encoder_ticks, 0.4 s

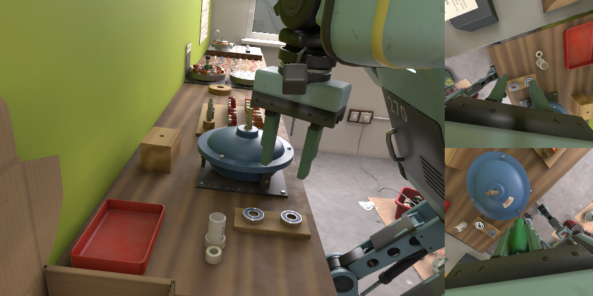R joints 162 19 -105 120 -53 73 122, 341 -36 239, 0 0 -100, -55 -84 0, 27. L joints 150 61 -109 127 -74 88 123, 401 268 183, 1 0 -100, 87 -50 1, 45. Torso joints 374. Base. Camera 484 689 387, 1 -91 -42, -99 -5 9
3895,2268,854,3408,1444,2877,3439,27,3760,2745,809,3495,1208,3045,3449,45,374,0,0,2048

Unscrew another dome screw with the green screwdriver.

3927,2263,820,3410,1471,2848,3889,0,3758,2745,808,3495,1206,3044,3449,45,375,0,0,2048
